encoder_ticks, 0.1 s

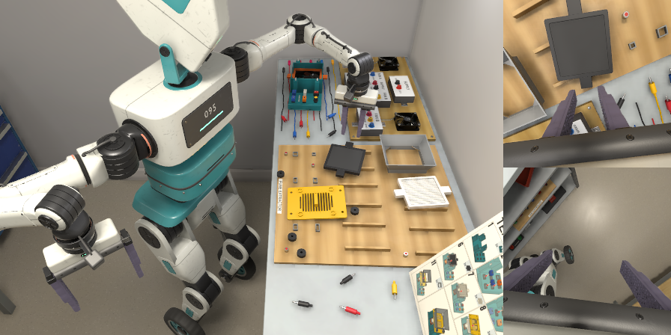R joints 82 112 -54 125 -70 111 -139, 220 -470 229, 0 0 -100, -40 -92 0, 128. L joints 91 83 -91 110 90 -90 130, 384 430 84, 0 0 -100, -97 -23 0, 41. Torso joints 372. Base. Camera 764 -647 993, -44 57 -69, 83 56 -6
2979,3327,1436,3467,1252,3314,462,128,3080,2992,1008,3297,3069,1029,3526,41,372,0,0,2048

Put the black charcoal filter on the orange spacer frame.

2979,3327,1436,3467,1253,3315,462,128,3060,2995,998,3302,3053,1061,3529,41,372,0,0,2048
